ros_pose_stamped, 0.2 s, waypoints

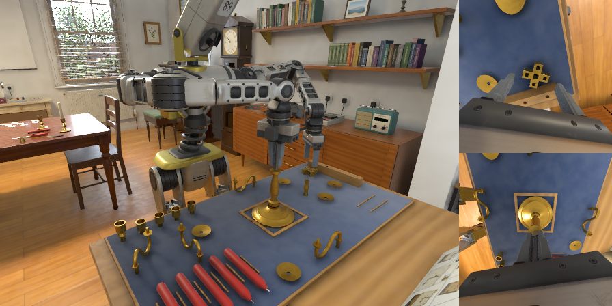R 420 65 1019, 0 0 -100, 96 28 0, 11. L 275 412 897, 0 0 -100, -87 50 0, 83. Base. Camera 941 -452 1316, -78 52 -35, 56 83 -1
right_pose: {position: {x: 0.4195, y: 0.0654, z: 1.0189}, orientation: {x: 0.598, y: 0.801, z: -0.001, w: 0.001}}
right_gripper: {position: 0.0106}
left_pose: {position: {x: 0.2747, y: 0.4117, z: 0.8968}, orientation: {x: -0.502, y: 0.865, z: -0.002, w: 0.001}}
left_gripper: {position: 0.0828}
base: {forward: 0.0000, left: 0.0000, turn_left: 0.000}

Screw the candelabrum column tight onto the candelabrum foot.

right_pose: {position: {x: 0.4205, y: 0.0649, z: 1.0189}, orientation: {x: 0.785, y: 0.619, z: -0.001, w: 0.000}}
right_gripper: {position: 0.0000}
left_pose: {position: {x: 0.2749, y: 0.4118, z: 0.8970}, orientation: {x: -0.502, y: 0.865, z: -0.002, w: 0.001}}
